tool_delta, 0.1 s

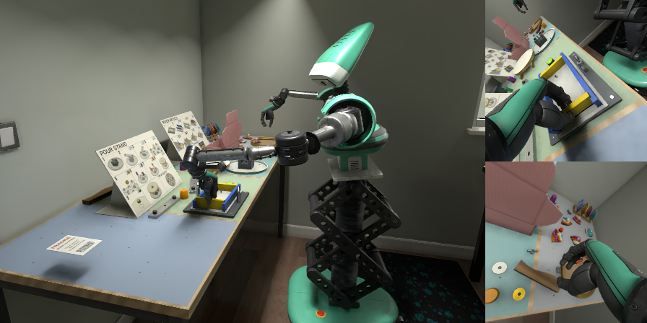R 154 373 2023, 0 100 0, -77 1 63, 22, tips 15 28 124, 24 65 126, 6 66 126, -10 40 66, -21 39 60. L -121 493 1138, -1 100 3, -33 3 -94, 6, tips 15 -36 125, 23 -58 125, 6 -57 126, -10 -43 56, -22 -42 51. Base. Camera 546, 0 29 96, 100 0 0

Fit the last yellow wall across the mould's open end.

R500500500500500500501t500500500i500500500m500500500r500500500l500500500 L500500507500500500494t499484495i499507498m500509496r500500500l501501501 B500500500
